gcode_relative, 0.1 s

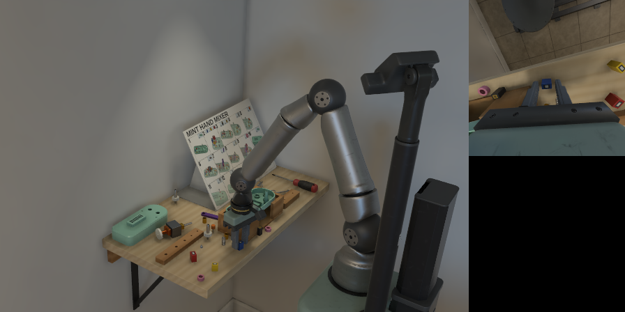R 416 37 24, -1 0 -100, 19 98 0, 33. Base. Camera -376 1331 1080, 48 -75 -44, -83 -55 4

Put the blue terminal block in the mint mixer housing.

G91 G1 X0.0 Y0.0 Z0.0 A0.0 B0.0 C0.0 S0.1
